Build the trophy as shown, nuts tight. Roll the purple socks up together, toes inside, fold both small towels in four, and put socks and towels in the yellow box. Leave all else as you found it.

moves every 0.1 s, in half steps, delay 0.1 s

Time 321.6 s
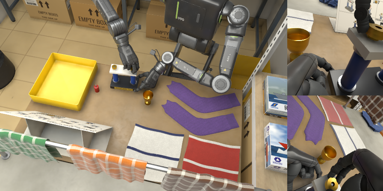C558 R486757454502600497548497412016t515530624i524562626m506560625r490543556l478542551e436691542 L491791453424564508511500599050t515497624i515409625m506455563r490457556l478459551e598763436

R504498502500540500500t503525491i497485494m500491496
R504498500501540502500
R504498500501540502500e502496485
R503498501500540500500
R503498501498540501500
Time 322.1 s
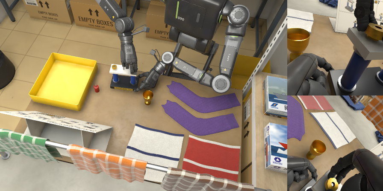C558 R486757454500600498516498401016t514530624i524561625m506560625r490543556l478542551e437689541 L491791453424564509511500599050t515497624i515409625m506455563r490457556l478459551e598763436

R503498501500540500500e506492475
R504498500500540500500
R504498500500540500500
R504498500498540501500
R504498500500540500500
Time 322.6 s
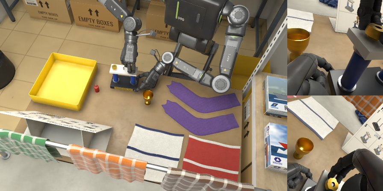C558 R486757454499600497482497402016t514530624i524561625m506560625r490543556l478542551e438688535 L491791453424564509511500599050t515497624i515409625m506455563r490457556l478459551e598763436

R504498500500540500500
R504498500500540500500
R504498500501538502500
R504498500501538502500e517484455
R504498500500540500500
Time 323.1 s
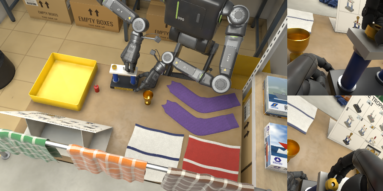C558 R486757454498600497450496414016t514530624i524561625m506561625r490543556l478542551e440687525 L491791453424564508511500599050t515497624i515409625m506455563r490457556l478459551e598763436

R504498500500540500500t506525490
R504498500500540500500 Lt504465496i502536495
R504498500503540501500
R504498500502540499500
R503496498500538500500
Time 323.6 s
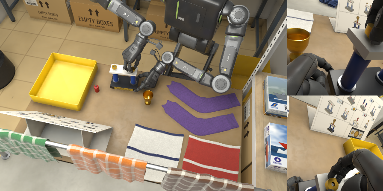C558 R486757454497600498423496436016t514530624i524561625m506561625r490543556l478542551e445686514 L491790453424564509511500599050t515497624i514409625m506455563r490457556l478459551e598763436

R504498500500538500500e524496462
R504498500501540502500
R504496500502540499500
R503496498502540499500e524498467
R503498498500540500500e526482470
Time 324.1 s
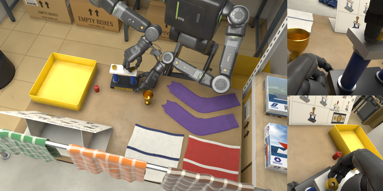C558 R486757454496600499407496465016t514531624i524561625m506561625r490543556l478542551e450686506 L491790453424564509512500599050t515498624i514409625m506455563r490457556l478459551e598763435

R504498500500540500500e531478470
R504496500500536500500
R504496500502530499500t506525491i497484494e519488482
R504498500502520499500 Lt502465497
hold
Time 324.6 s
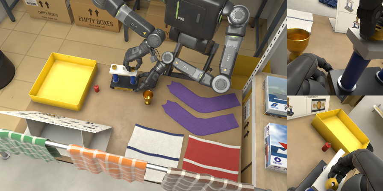C558 R486757454496600500400496495016t514531624i524562625m506561625r490543556l478542551e456683500 L491790453424564509512500599050t515498624i514409625m506455563r490457556l478459551e598763435

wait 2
Rt505520493i497487495m500492497
Rt502508498i499495498m500497499
Rt500499500i500501500m500501500
Rt500499500i500501500m500501500
Rt500498500i500501500m500501500
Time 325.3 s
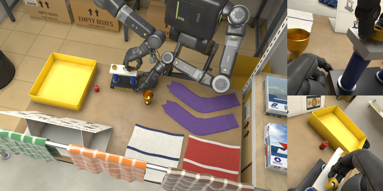C558 R486757454496600500400496499019t514529624i525563626m505563626r490543556l478542551e457682499 L491790453424564509512500599050t515498625i514409625m506455563r490457556l478459551e598763435

Rt500498500i500502500m500502500
Rt501495500i500505500m500505500r500500501l500500501
Rt501496500i499506500m501506499r500500503l501498503
Ri499504500m501506499r500499504l500499503
R501498502m501502500r500498507l501498505
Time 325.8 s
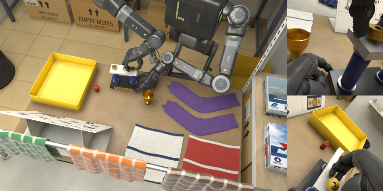C558 R487757454496600500400496499030t515524624i524569626m506569625r490542558l478541553e457682499 L491790453424564509512500599050t515498625i514409625m506455563r490457556l478459551e598763436

Rl500499503
R501498502500488500500r500501503l500500503
R501498502500472500500m500499500r500500502l500500502
R502496503500450500500e481490530
R502498503500436500500
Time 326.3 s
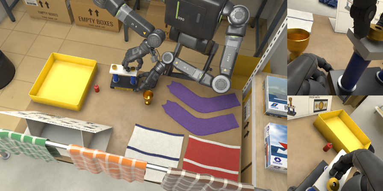C558 R486757454496600500401497487031t515524624i524570626m506570625r490541565l478540558e456682500 L491790453424564509512500599050t515498625i514409625m506455563r490457556l478459551e598763436

R500498504500426500500r500499501l501500501e464492557 Lt502464496
R499498503499424498500
R501496502499424498500e460498573
R501498502500424500500
R501498502498424501500
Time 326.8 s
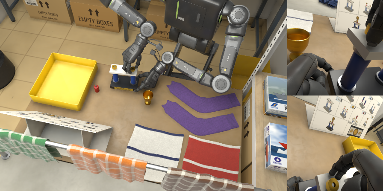C558 R486757454498600498428497431031t515524624i523570626m506569625r490540566l479539559e447681514 L491790453424564509511500599050t515498625i514409625m506455563r490457556l478459551e598763436

R501498502499424498500e464516584
R501498502499426498500
R501496502499424498500
R501498502500426500500
R500498500500426500500e487516552
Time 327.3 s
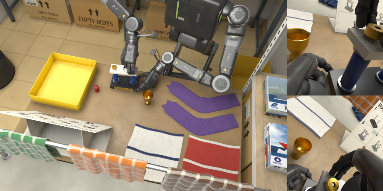C558 R486757454499600497486497401031t515524624i523570626m506569625r490540566l479539559e439684533 L491790453424564509511500599050t515498625i514409625m506455563r490457556l478459551e598763436

R500498500500428500500
R500498500499432498500
R502496499499434498500e494518513 Lt501465496i504536496
R502498499500436500500e489542504
R502498499500436500500e488556496
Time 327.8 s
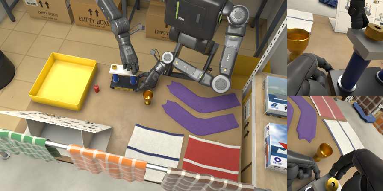C558 R486757454501600497544497410031t515524624i523570626m506569625r490540566l479539559e437687542 L491791453424564509511500599050t515498625i515409625m506455563r490457556l478459551e598763435

R500500500500430500500
R503498501500426500500
R504496500499424498500
R504496500499422498500
R503498501500422500500
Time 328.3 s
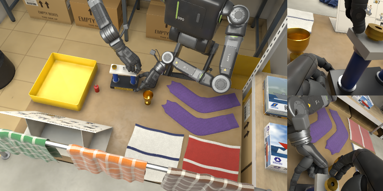C558 R486757454503600499587497451031t515524624i523570626m506569625r490540566l479539559e436698537 L491791453424564508511500599050t515497625i515409625m506455563r490457556l478459551e598763436

R503500501500428500500e514510438
R503498501500440500500
R502498499500458500500
R503498501501480502500
hold
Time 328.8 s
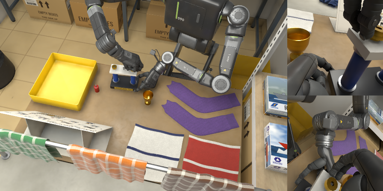C558 R486757454504600500600496499031t515524624i523570626m506569625r490540566l479539559e438701524 L491791453424564509511500599050t515498625i515409625m506455563r490457556l478459551e598763436

hold
R503498501500500500500
hold
Ri500498500m500499500
Rt500504501i500494500m500495500
Rm500495500
Rt500504500i500494500m500495500
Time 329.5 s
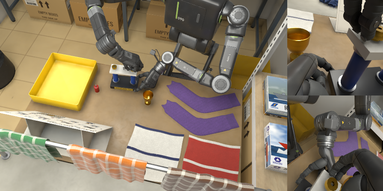C558 R486757454504600501600496500028t515525624i524568626m506568625r490540566l479539559e439701523 L491791453424564508511500599050t515498625i515409625m506455563r490457556l478459551e598763436

Rt500506500i500494500m500495500
Ri500499500m500495500
Rt500500499i500499499m500494500
Rt501508498i499493498m500497499
Rt502518494i498487496m499493496r500500497l500500498
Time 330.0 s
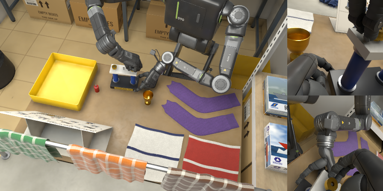C558 R486757454504600501600496500020t515528625i524564626m507561626r490540566l479539559e439701523 L491791453424564508511500599050t515498625i515409625m506455563r490457556l478459551e598763436

Rt502524492i498485495m499491494
Rt502519494i498488496m500493496r500500497l501500497
Rm500493497r500500497
Rt502519494r500500497l501500498
Ri498487496r500500497l500500498
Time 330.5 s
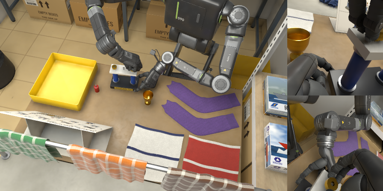C558 R486757454504600501600496500016t515530624i524562626m506561625r490540562l479539556e439701523 L491791453424564508511500599050t515498625i515409625m506455563r490457556l478459551e598763436

hold
Rt502521493m500492496r500501497l500500498
R503496501500502500500i497487496l500501498
R503496501500508500500t503522493m500491496l500501498
R503496501498518501500t503522492r499501498
R501498502498528501500t503523492i497486495l500501499
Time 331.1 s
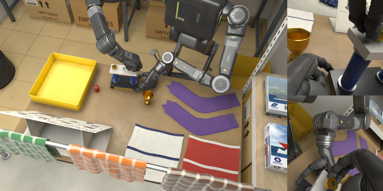C558 R486757454504600501600496497016t515530624i525562626m506561625r490541558l479540552e439701523 L491791453424564508511500599050t515498625i515409625m506455563r490457556l478459551e598763436

R501498502500536500500r500501499
R503496501500538500500t503523492m499490496r500502499l500501499e492492533
R503496501500540500500t504524492i496486495
R503496501498540501500t504524491m499490495
R503498501498540501500t504525491i496485495e495484531
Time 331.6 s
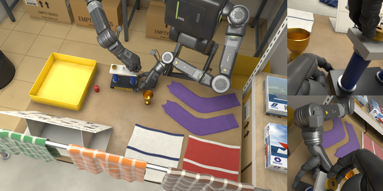C558 R486757454503600499594497466016t514530624i525562626m506560625r490543556l478542551e437700531 L491791453424564508511500599050t515498625i515409625m506455563r490457556l478459551e598763436

R503498501500540500500
R503496501500540500500 Lt502465496
R503498501500540500500
R503498501498538501500
R503498501500538500500
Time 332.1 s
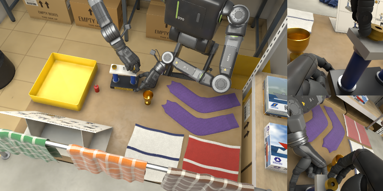C558 R486757454503600498577497436016t515530624i524562626m505560625r490543556l478542551e436697538 L491791453424564508511500599050t515497625i515409625m506455563r490457556l478459551e598763436

R503498501501538502500
R503498501501540502500e503474512
R503498501498540501500
R503498501500540500500
R503498501500540500500
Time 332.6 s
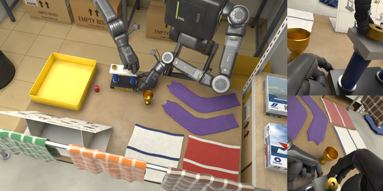C558 R486757454502600497552497415016t515530624i524561626m505560625r490543556l478542551e436692542 L491791453424564508511500599050t515497625i515409625m506455563r490457556l478459551e598763436

R503498501500540500500
R503498501500540500500
R503498501500540500500e506486490
R504498500501540502500
R504498500501540502500
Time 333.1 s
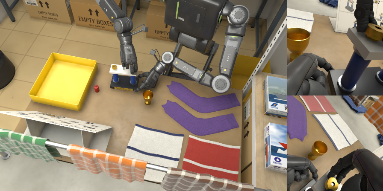C558 R486757454501600497520497402016t514530624i524562626m505560625r490543556l478542551e436690542 L491791453424564508511500599050t515497625i515409625m506455563r490457556l478459551e598763436

R504498500500540500500
R503498501500540500500
R504498500500540500500
R504496500500540500500
R504496500498538501500
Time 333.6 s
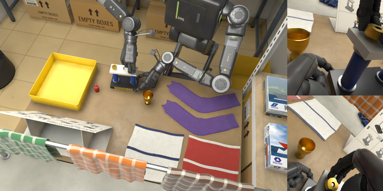C558 R486757454500600497486497401016t514530624i524561626m505560625r490543556l478542551e437689537 L491791453424564508511500599050t515497625i515409625m506455563r490457556l478459551e598763436

R504498500499540503500
R504498500501540502500
R504498500500540500500e514488457
R504496500500538500500
R504496500500538500500t506525490i497485494m500491496
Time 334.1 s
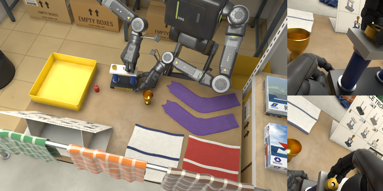C558 R486757454498600496454496411016t513530624i524561626m505560625r490543556l478542551e439688528 L491791453424564508511500599050t515497625i515409625m506455563r490457556l478459551e598763436

R504498500503540501500
R504498500501540502500
R503496498501540502500
R503496498500540500500e523492456
R503496498502540499500
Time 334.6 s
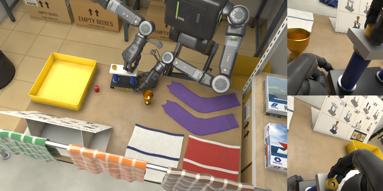C558 R486757454497600498427496432016t514530624i524561626m505560625r490543556l478542551e444687517 L491791453424564508511500599050t515497625i515409625m506455563r490457556l478459551e598763436

R504496500500540500500
R504498500500540500500
R504496500500540500500
R503496498502540499500e523498465
R503498498502540499500
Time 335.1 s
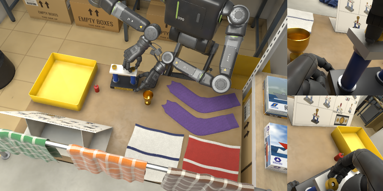C558 R486757454497600498408496460015t514530624i524561626m505561625r490543556l478542551e448687508 L491791453424564509511500599050t515497625i515409625m506455563r490457556l478459551e598763436

R504496500502540499500e528482469
R504496500500538500500e532470472
R503496498500536500500t506525491i497484494m501490496e535470472
R503496498500530500500e527476479 Lt503465496
R504496500502524499500
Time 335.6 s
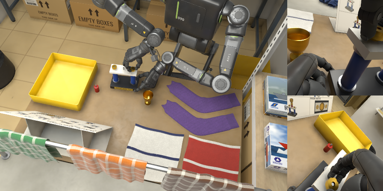C558 R486757454496600499400496492016t514531624i524561626m506561625r490543556l478542551e455683501 L491791453424564509511500599050t515497625i515409625m506455563r490457556l478459551e598763436

hold
hold
Rt506522492i496485494m499491496
Rt503510497i498493498m500496498
Rt499500500i501500500m501500500
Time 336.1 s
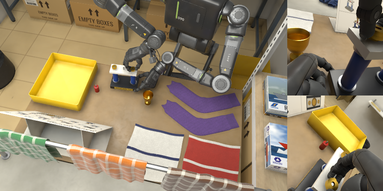C558 R486757454496600500400496499016t514530624i524562626m506561625r490543556l478542551e457681499 L491791453424564509511500599050t515497625i516409625m506455563r490457556l478459551e598763436

Rt500499500i501501500m501501500
Rt500499500i500501500m500502500
R503498498t501498500i499502500m500502500
Rt500496500i500503500m500503500
Rt500494500i499506499m500506499r500498504l500498504
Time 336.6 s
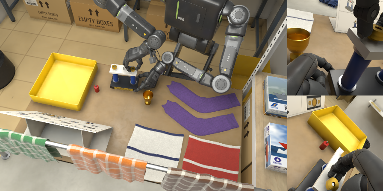C558 R486757454496600500400496499022t514528624i525565626m507565626r490543556l478542551e457681499 L491791453424564509511500599050t515497625i516409625m506455563r490457556l478459551e598763436

Rt501497500r500499504l500499503
Rr500498507l501498506
Ri500501500m499500500l501500503
R501498502500490500500m500499500r500500504l500500503
R501498502500476500500i500499500r500500502l500500502e494490513
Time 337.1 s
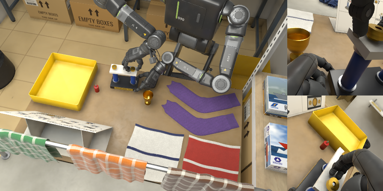C558 R487757454497600500400497499031t515524624i524570625m506570625r490540563l479540557e457681499 L491791453424564509511500599050t515497625i516409625m506455563r490457556l478459551e598763436

R502498503500456500500r500500502
R500498504500438500500
R500498504500426500500r500500501l500500501
R499498503500424500500r500500501e461494563
R501496502499424498500
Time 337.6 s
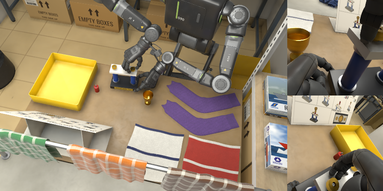C558 R486757454497600499411497454030t515524624i524569625m507570625r490540566l478540559e452680506 L491791453424564509511500599050t515497625i516409625m506455563r490457556l478459551e598763436

R501496502499426498500l501499501
R502498503500424500500e459510580
R501498502498426501500
R501496502497426499500
R501498502499424498500e474512578
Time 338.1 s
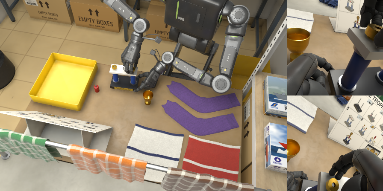C558 R486757454498600497458497410030t515524624i524569625m507570625r490540566l479539560e443681524 L491791453424564509511500599050t515497625i516409625m506455563r490457556l478459551e598763436

R501498502502424499500
R500498500502424499500e483522557
R500498500499428498500
R500498500499432498500
R500498500500436500500
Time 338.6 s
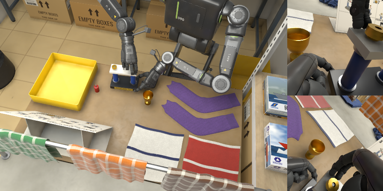C558 R486757454501600497520497402030t515524624i524569625m507570625r490540566l479539560e438685540 L491791453424564509511500599050t515497625i516409625m506455563r490457556l478459551e598763436

R501498497500438500500e492530502
R500498500500438500500e487554501
R501498502500432500500
R501498502499426498500
R504498500499422498500
